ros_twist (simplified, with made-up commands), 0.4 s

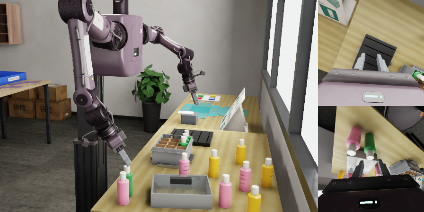R 222 -415 143, 40 30 -87, -60 80 0, 42. L 368 363 208, 32 10 -94, 33 -95 1, 35. Base. Camera 621 -1544 624, -23 95 -23, 97 24 2

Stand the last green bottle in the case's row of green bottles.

right_twist: {linear: {x: 0.003, y: -0.002, z: -0.063}, angular: {x: 0.01, y: 0.00, z: 0.00}}
right_gripper: {position: 0.019}
left_twist: {linear: {x: 0.000, y: -0.001, z: 0.000}, angular: {x: 0.00, y: 0.00, z: 0.00}}
left_gripper: {position: 0.035}
cmd_vel: {linear: {x: 0.000, y: 0.000}, angular: {z: 0.000}}
